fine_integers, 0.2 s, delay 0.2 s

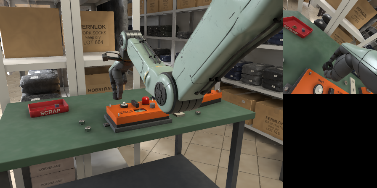R 805 58 97, 1 0 -100, 100 7 1, 18, tips 20 30 148, 20 81 150, 8 54 76, -13 52 67. Base. Camera -111 281 367, 90 -33 -28, -34 -94 0
80544,5841,9661,21407,22889,72,1796,1958,3011,14818,2013,8072,14963,808,5362,7604,-1337,5153,6727,0,0,0

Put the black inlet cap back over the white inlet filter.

74441,5169,11841,21452,22954,-28,240,2126,5247,14225,2309,5998,14314,810,5284,7667,-1332,5071,6779,8,0,2
